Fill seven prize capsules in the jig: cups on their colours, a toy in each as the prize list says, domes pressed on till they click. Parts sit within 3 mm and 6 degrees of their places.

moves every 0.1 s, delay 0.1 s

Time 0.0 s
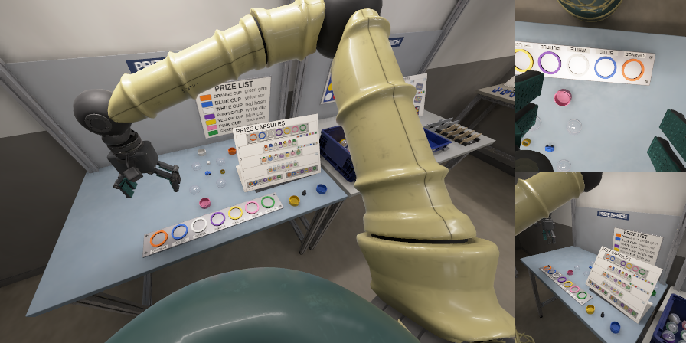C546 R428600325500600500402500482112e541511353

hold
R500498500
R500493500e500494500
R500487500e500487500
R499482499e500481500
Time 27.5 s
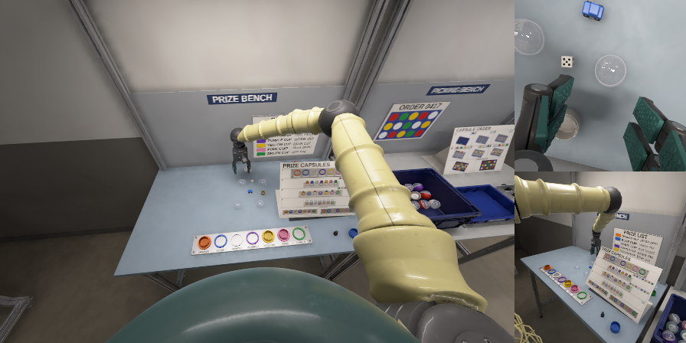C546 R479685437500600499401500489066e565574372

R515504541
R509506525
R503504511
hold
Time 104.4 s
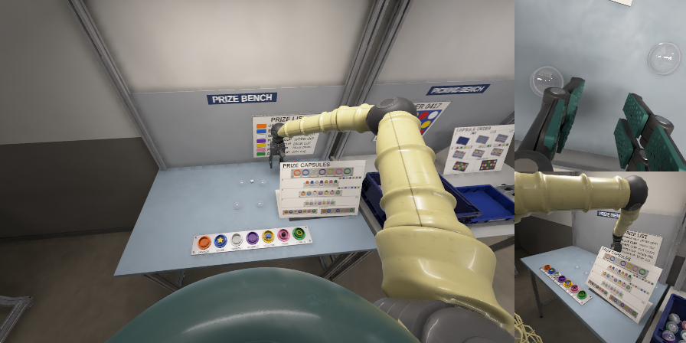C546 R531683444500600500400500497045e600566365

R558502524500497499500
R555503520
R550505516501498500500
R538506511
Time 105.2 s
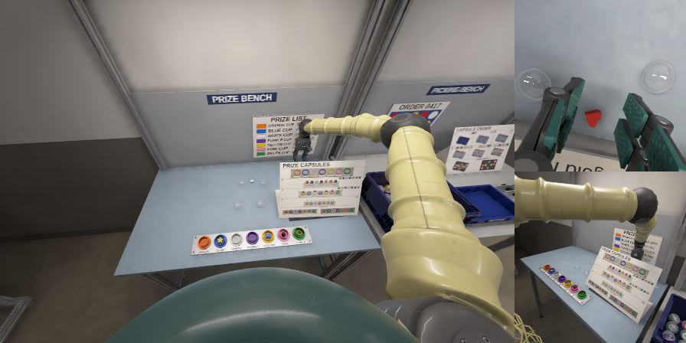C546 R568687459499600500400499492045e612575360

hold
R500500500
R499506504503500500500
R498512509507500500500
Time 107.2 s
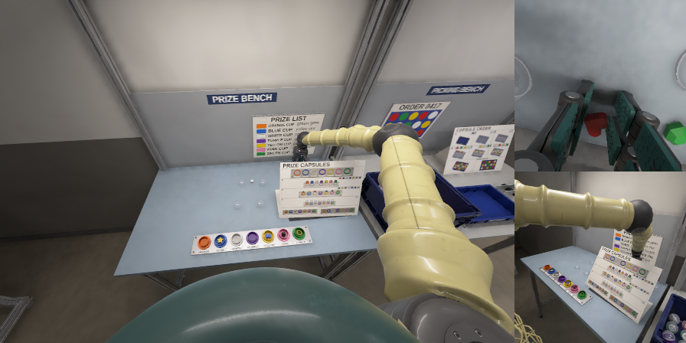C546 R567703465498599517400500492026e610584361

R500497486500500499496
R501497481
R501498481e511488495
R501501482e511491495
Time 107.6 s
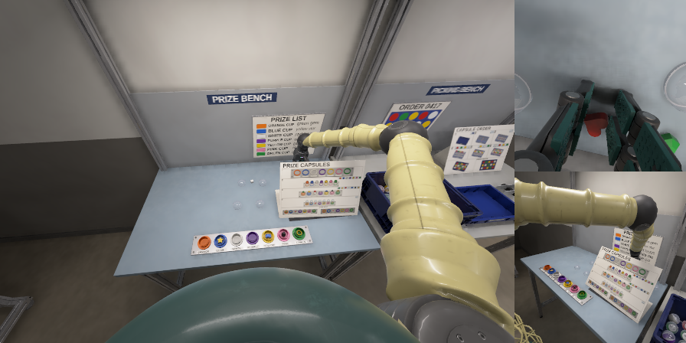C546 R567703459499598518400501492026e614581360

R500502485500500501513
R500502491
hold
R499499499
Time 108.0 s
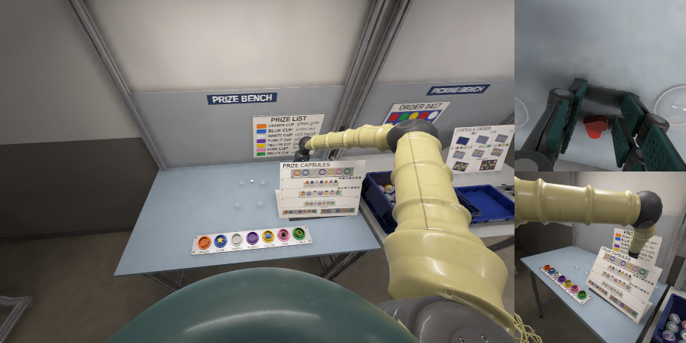C546 R568704454498598518400500492039e618578358

R499498499499500499505
R499491500498502500500
R499484502496506500500
R499476504492512500500
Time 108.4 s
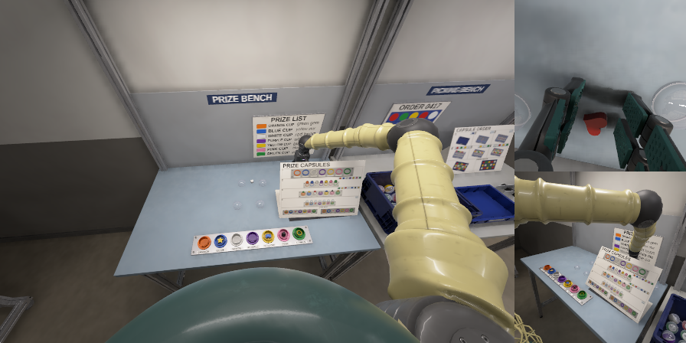C546 R568700454499599515400500496044e617577358

R497473505489516500500
R497476505490515501500
R498483503493511501500
R500491501496506500500
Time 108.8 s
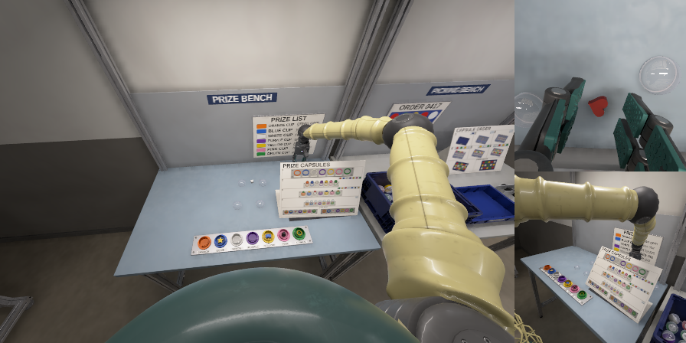C546 R567691456500600501401500517044e613575360

hold
hold
hold
R499507501
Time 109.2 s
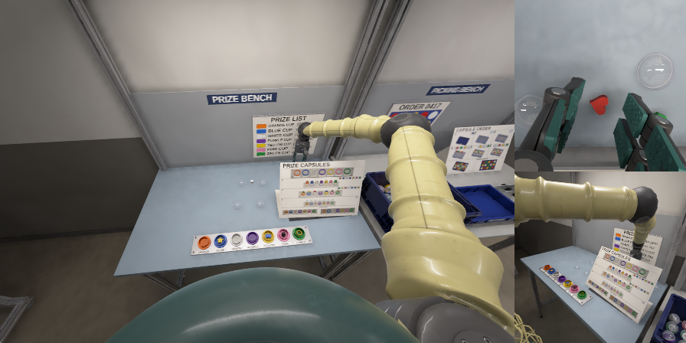C546 R567690456500600500402500519044e612575360

R498516503
R498522503
R499522502
R499519500
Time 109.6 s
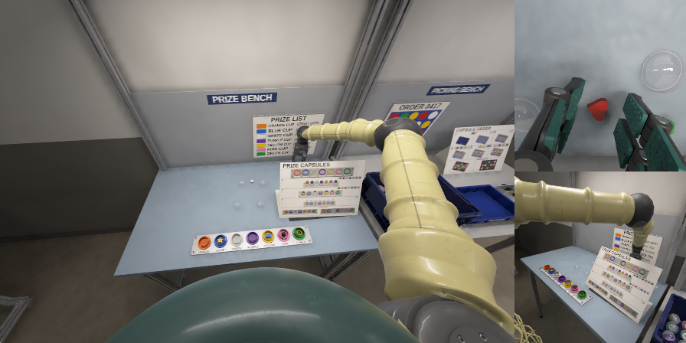C546 R567697457500600499402500519044e610579361

R500515499501499500500
R500508499
R500502500
hold
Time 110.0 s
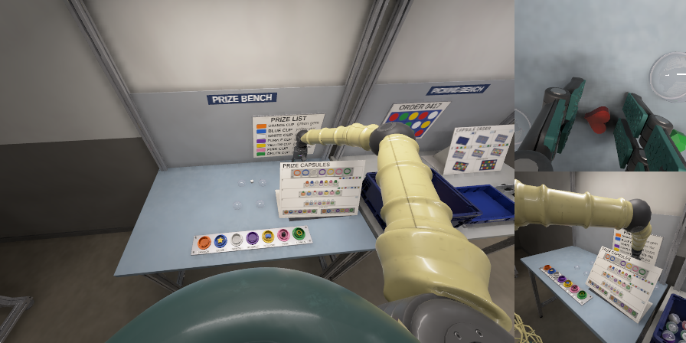C546 R567703458500600500402500518044e608584362

hold
R499499499500500500480
hold
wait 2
R500498500500500500497
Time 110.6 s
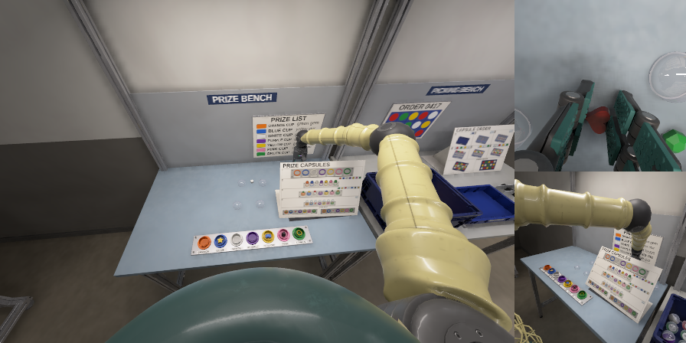C546 R567703457500600500402500518025e608584362

R500489500500501500500
R498478499500502500500
R488465494500506500500
R476459488500510499500e502465498
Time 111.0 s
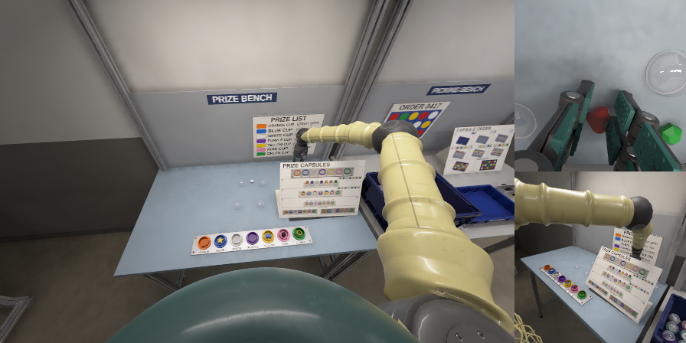C546 R566697457500600500402500520025e610578361

R461466480500512499500e495466501
R450480472499513500500e491474502
R445491467499514500500e487478503
R446495466500514500500
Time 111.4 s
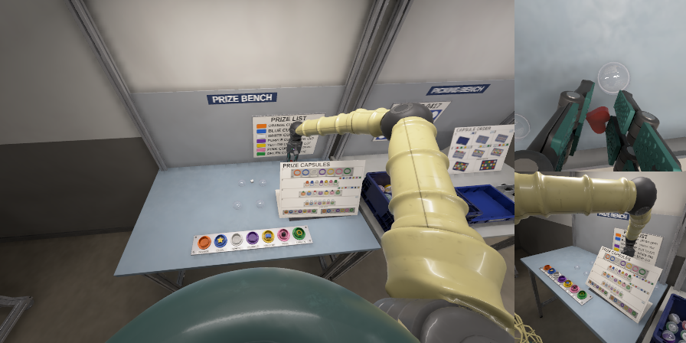C546 R549684447500600500408500538025e607564362

R447499463499514500500
R448501460499514500500
R450501458500513500500
R453502456500513500500
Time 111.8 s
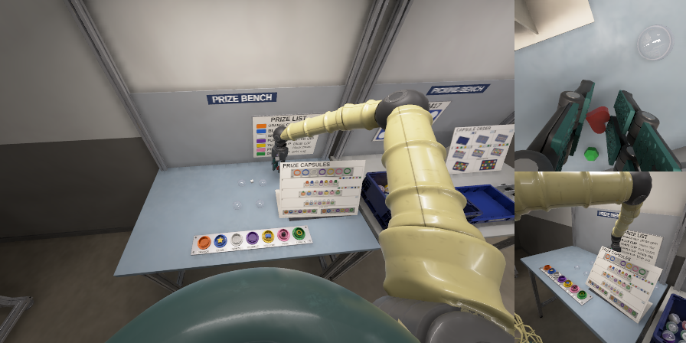C546 R526684430501600500418500557025e599558364

R455501453499514501500
R458501451499514501500
R462500449500514500500
R464500447500514500500e474482503
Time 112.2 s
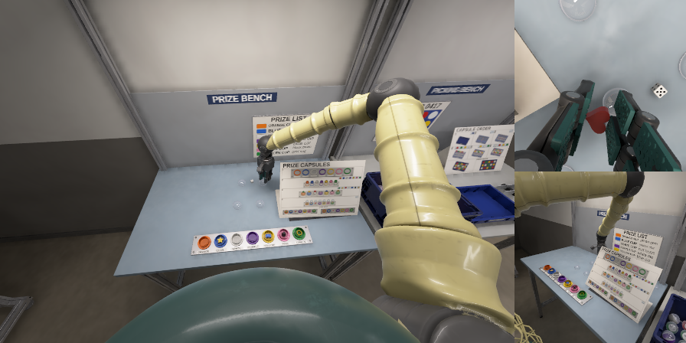C546 R509685412500600500429500571025e592553365

R467499445499514500500e474481502
R469498444499513500500
R471498442499513501500
R473498442500514501500
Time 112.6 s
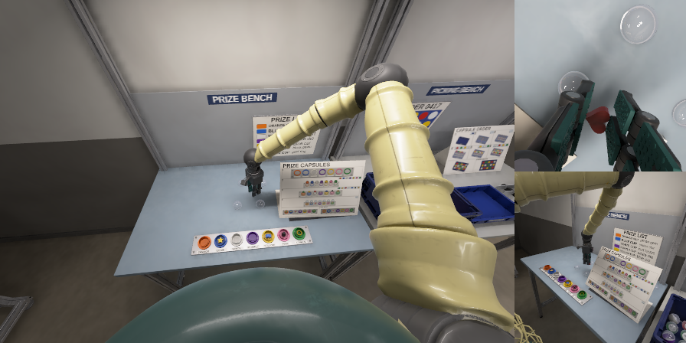C546 R493685385501600501448500585025e577543366

R475498442500514500500
R476499441499514500500
R476500440499514500500
R477502441499514500500
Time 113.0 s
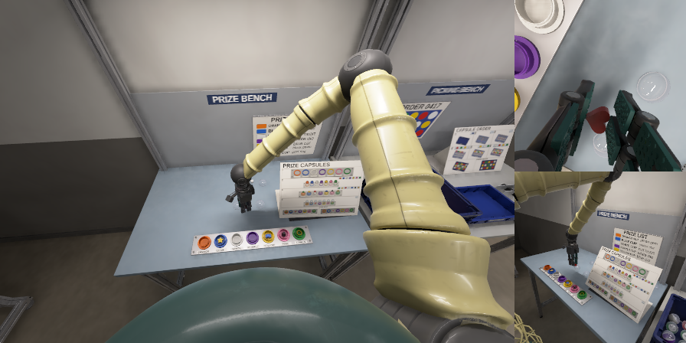C546 R483684359500600501467499594025e562538366

R478506445499513500500
R480509450500512500500
R485512464500509500500
R491512479499506500500
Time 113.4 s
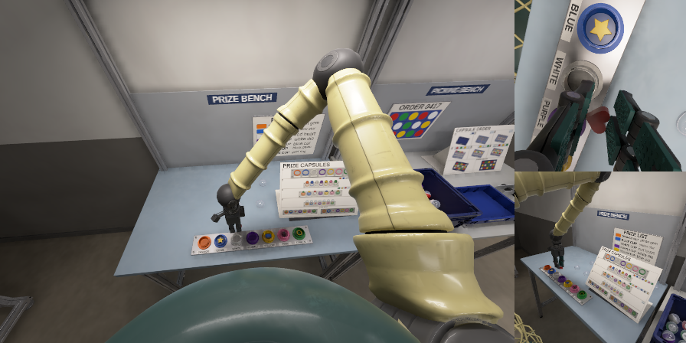C546 R474687336501600501485499599025e546540366

R497507492
R500502498
R500500500
hold
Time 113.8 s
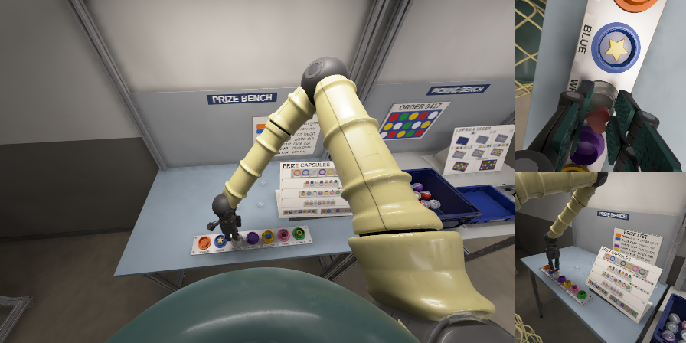C546 R473690332500600500489500599025e545542367

hold
hold
hold
R500500501
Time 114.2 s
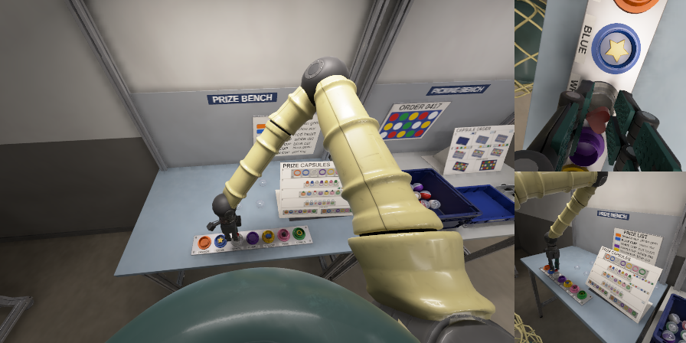C546 R473690332500600500489500599025e545542367

hold
R500500500
hold
hold
R500507500
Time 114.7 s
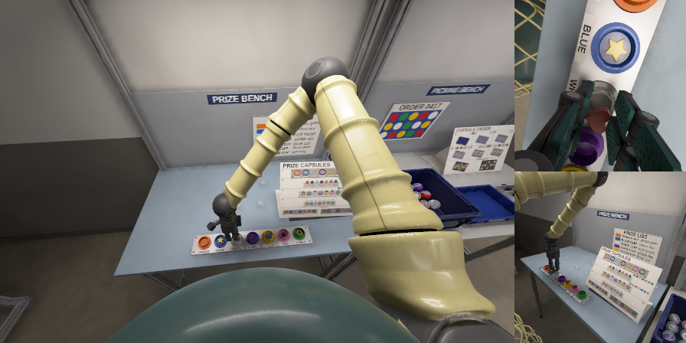C546 R473690332500600500489500599025e545543367

R499513501
R499516501
R500514500
R501509499
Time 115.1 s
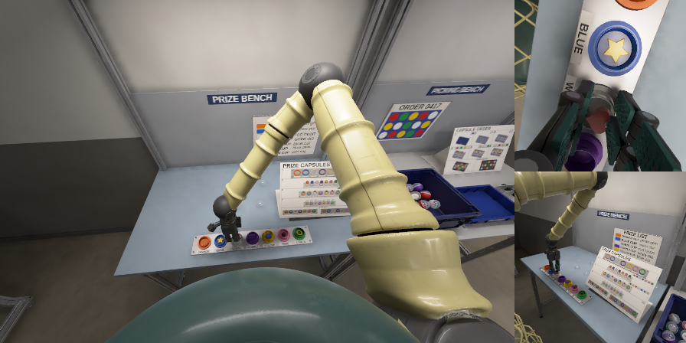C546 R473695333500600500489500599025e544546368

R500503500
hold
R500501500500500500513
hold
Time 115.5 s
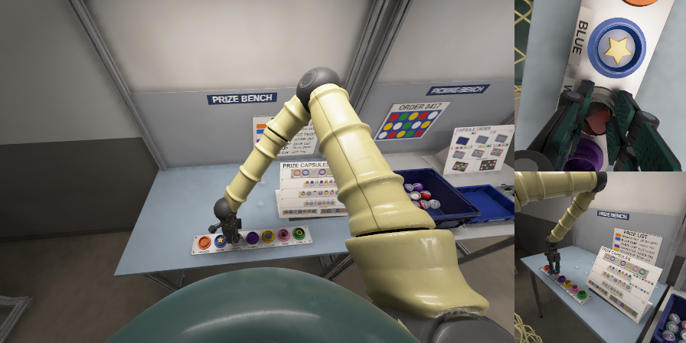C546 R473697333500600500489500599026e543548368

hold
hold
hold
hold
R500490499500501500500
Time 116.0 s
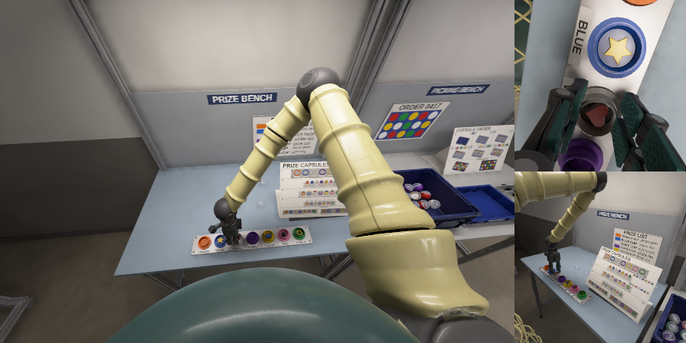C546 R473697333500600500489500599038e543548368

R500480502500503500493
R503472515500510500495
R507471530500517500500
R511478546500522500500
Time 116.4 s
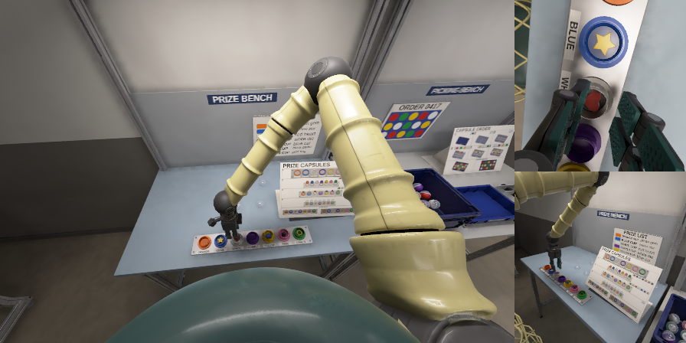C546 R474686340500600500503500600033e551540367

R513488556500525500500
R514495561500526500500
R514499560500526500500
R514502560501525500500
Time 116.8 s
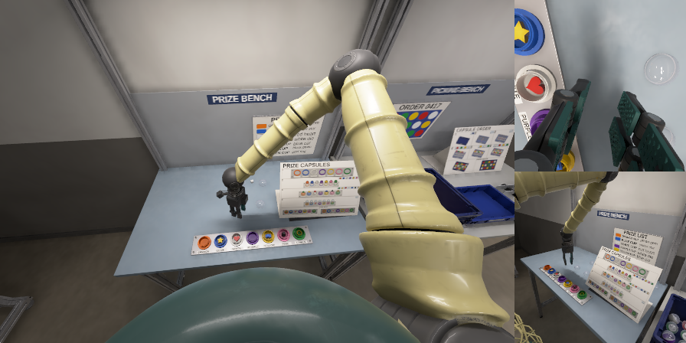C546 R480683365500600499541501591033e565540366

R514503561501525500500
R514503560501526500500
R514502560501526500500
R514502560501525499500
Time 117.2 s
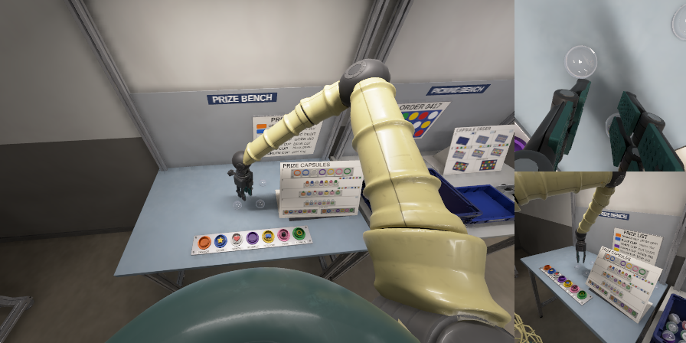C546 R486684392500600499573501569033e571545367

R514501560501525499500
R512502557501524500500
R511503552501522500500
R508506537501516500500
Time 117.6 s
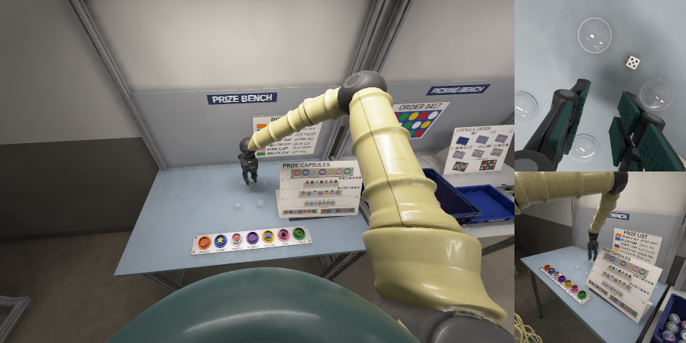C546 R491685414500600499591500542033e573551369

R504506522501510500500
R501504510501505500500
hold
hold
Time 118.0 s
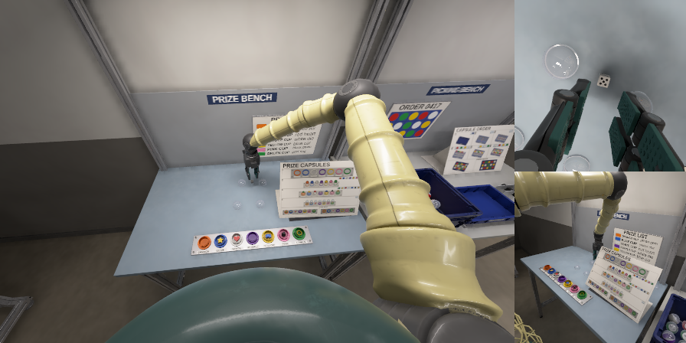C546 R493687423500600499596500529033e572556370

hold
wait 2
R499500499
hold
hold
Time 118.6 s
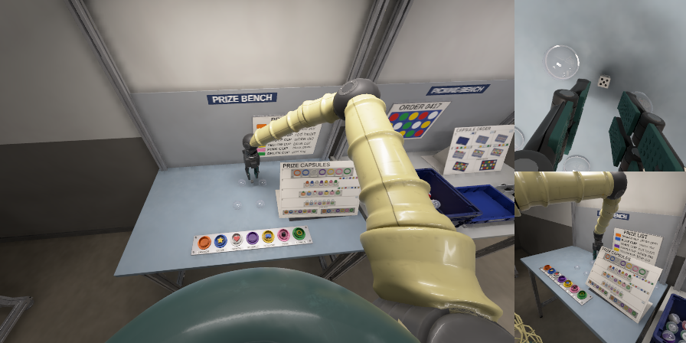C546 R492687423500600500596500529033e571556370

hold
R500509500500499500500
R500519499500498500500
R501525499
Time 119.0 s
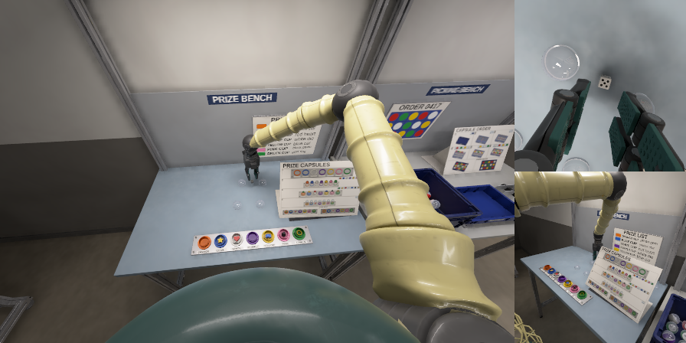C546 R492691423500600500595500531033e571558371

R501526500501499500500
R500523500
R500518499
R500510499
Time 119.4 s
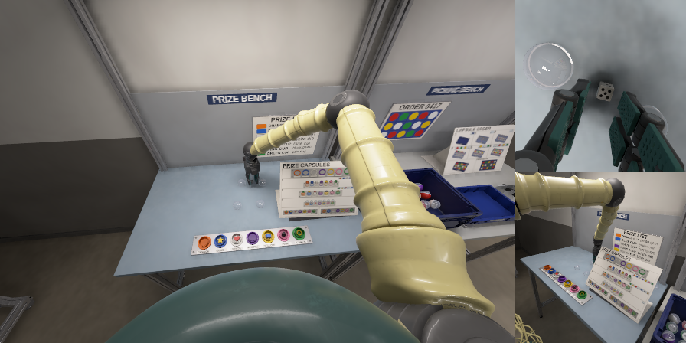C546 R492700423500600500595500531033e569564371

hold
hold
hold
R499500500500500500480
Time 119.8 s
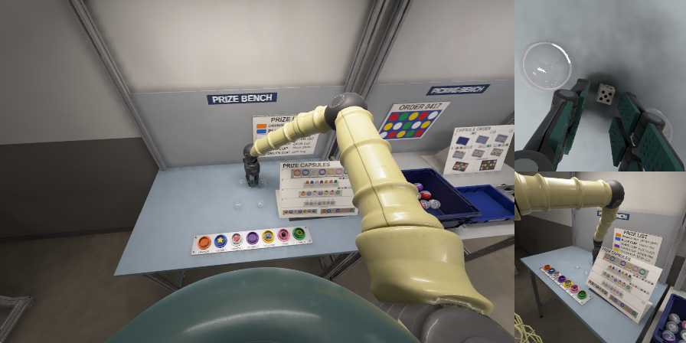C546 R493702422500600500595500531033e568565372

hold
R500500500
hold
R500494500500499500500
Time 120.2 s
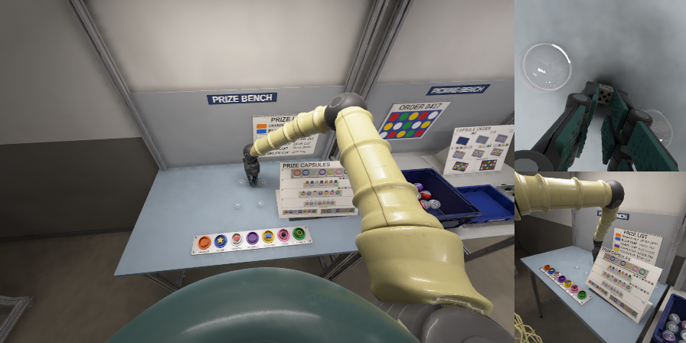C546 R493702423500600500595500531015e568566372

R500484500500497500500
R499476498500491500500
R500473494500483500500
R500475488499478499500
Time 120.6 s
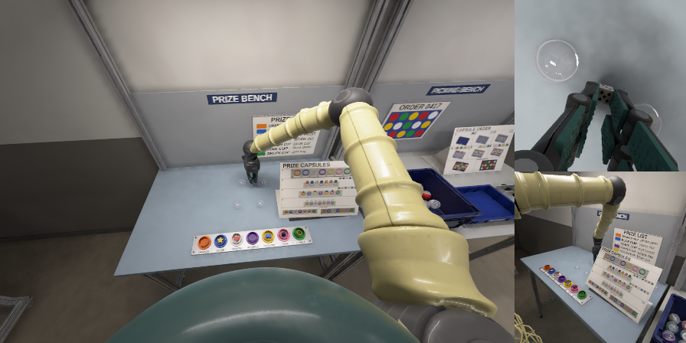C546 R492695422500600501591500541016e570562371

R500479482499475500500
R500484477500473500500
R500488474500473500500
R499490472499473500500
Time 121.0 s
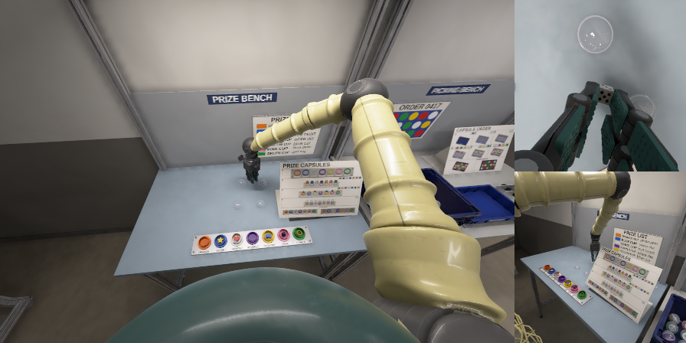C546 R493686414500600501569499572016e576555369

R500493471499473500500e508489496
R500495472499474500500e506492497
R500497471499474500500
R500498470500473500500
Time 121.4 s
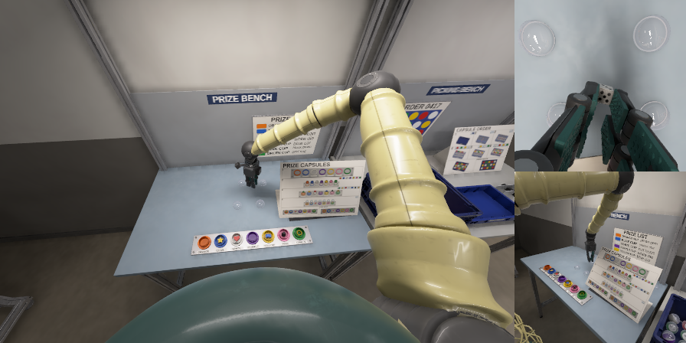C546 R493683400500600500530500595015e582550367

R500498470500473500500
R500499471499474500500
R500500471499473500500
R500499471499473500500
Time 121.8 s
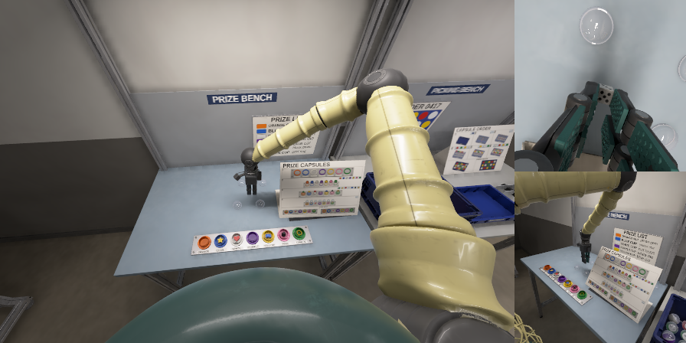C546 R494683387500600500489500599015e584548366

R500499470499473500500
R500499470500473500500
R500499470500474500500
R500499470499474499500
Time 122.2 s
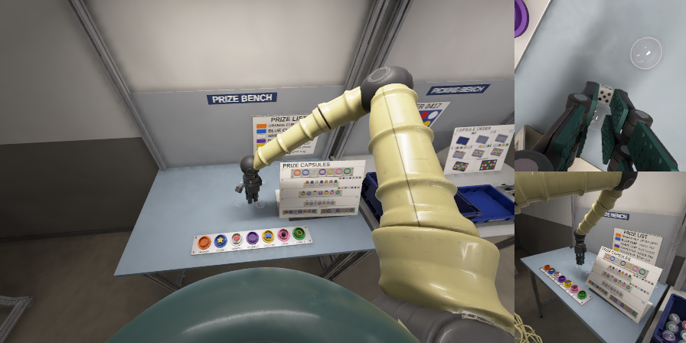C546 R494683375500600501454499589015e585547366

R501500471499473499500
R501501471500473500500
R500502471500474500500
R500503471499474500500
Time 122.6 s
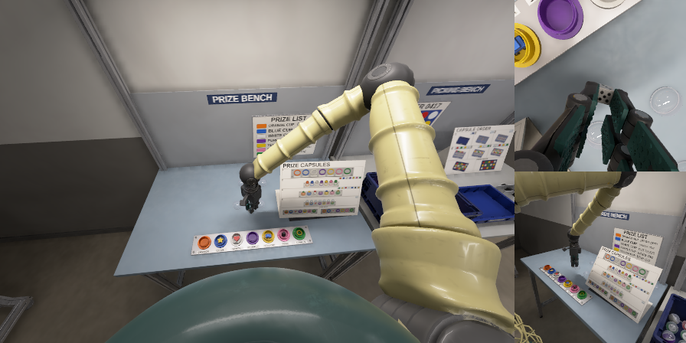C546 R494683363500600501423500564015e584545365

R500504471499473500500
R500505471499473500500
R500506471499474500500
R500508472500474500500
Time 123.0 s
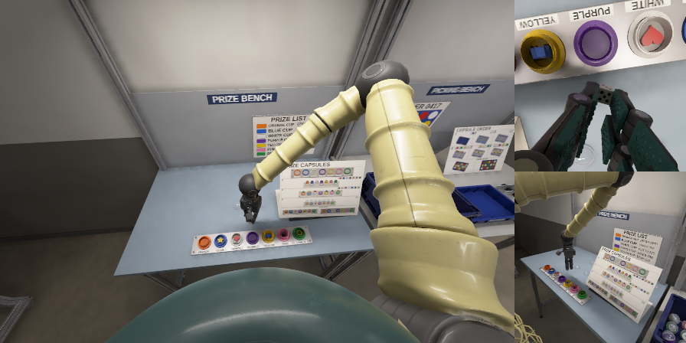C546 R495685348500600500403500523015e580544366

R501509474500475500500
R500508480499480500500
R500507487499486500500e492505502
R500506494500492500500e497505502
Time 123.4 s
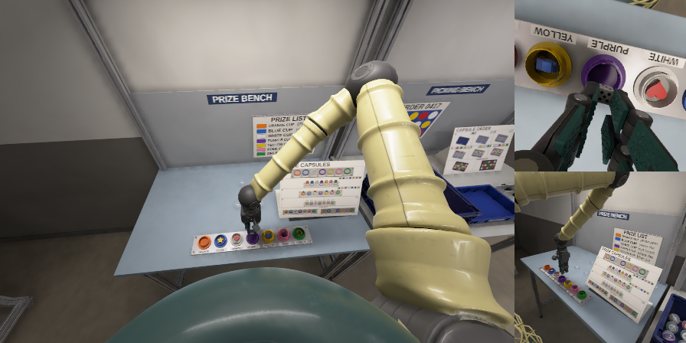C546 R495689340500600500400500494015e575545367

R500503498500497500500
hold
hold
R500506499500500500500
